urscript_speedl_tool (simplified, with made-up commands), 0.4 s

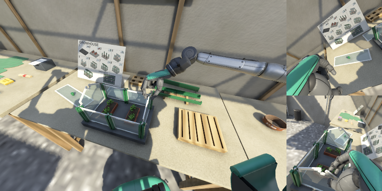R 38 304 309, -18 92 -35, -94 -6 32, 13, tips 15 33 124, 24 61 126, 6 61 125, -10 41 63, -22 40 56. L -541 176 253, 0 100 0, -10 0 -99, 19, tips 15 -23 124, 15 -70 125, 7 -44 74, -10 -40 66, -21 -39 59. Base. Head -14 37. Camera 494, 2 69 72, 100 -3 0

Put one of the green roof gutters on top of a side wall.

right: speedl(in_tool([-0.031, -0.029, -0.089, -0.06, -0.06, 0.19]), a=5)
right: rq_move(166)
right: set_thumb([0.000, -0.026, 0.000])
right: set_index([-0.002, 0.025, 0.000])
right: set_middle([0.000, 0.028, 0.000])
right: set_ring([0.000, -0.002, 0.003])
right: set_little([-0.001, -0.001, 0.006])
left: speedl(in_tool([0.000, 0.000, 0.000, 0.00, 0.00, 0.00]), a=5)
left: rq_move(205)
left: set_thumb([0.000, 0.000, 0.000])
left: set_index([0.000, 0.000, 0.000])
left: set_middle([0.000, 0.000, 0.000])
left: set_ring([0.000, 0.000, 0.000])
left: set_little([0.000, 0.000, 0.000])
set_base([0.000, 0.000, 0.000])
set_head([0.00, 0.00])
